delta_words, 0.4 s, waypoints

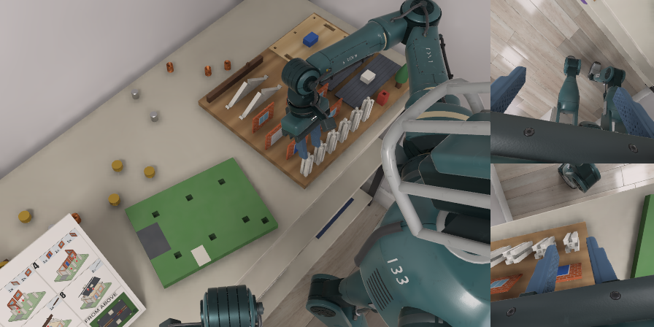R 150 979 667, 18 97 -18, -69 -1 -72, 36. L -20 852 188, 0 100 0, 18 0 98, 110. Base. Camera 1114, 0 84 54, 100 0 0

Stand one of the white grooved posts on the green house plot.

R right 3 down 62 away 4 cw 1 L right 0 B500500500
